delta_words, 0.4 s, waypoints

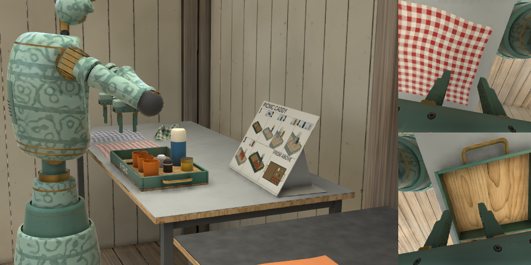R -284 408 2195, -1 100 1, 92 0 38, 46. L -384 412 2434, -1 100 0, -93 -1 -38, 47. Base. Camera 556, 0 19 98, 100 0 0

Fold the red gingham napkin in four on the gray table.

R down 1 near 1 tipaway 1 L right 0 B498588500
